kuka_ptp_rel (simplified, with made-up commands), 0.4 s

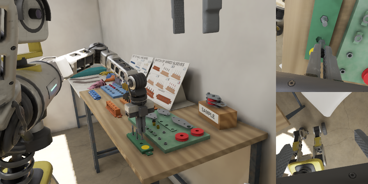R joints -22 147 49 78 -41 107 -148, 398 -243 1309, 0 0 -100, 0 -100 0, 110. L joints 105 53 -121 120 -91 70 -12, 373 218 914, 0 1 -100, 97 24 0, 6. Torso joints 432. Base. Camera 244 -584 1308, 15 95 -27, 98 -18 -9

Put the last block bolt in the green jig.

R: PTP_REL {A1 0.03, A2 -0.14, A3 -0.04, A4 0.17, A5 -0.04, A6 -0.08, A7 0.02}
L: PTP_REL {A1 -1.42, A2 -0.49, A3 -0.03, A4 0.40, A5 -1.51, A6 -0.70, A7 1.40}
L: GRIP(0.3)
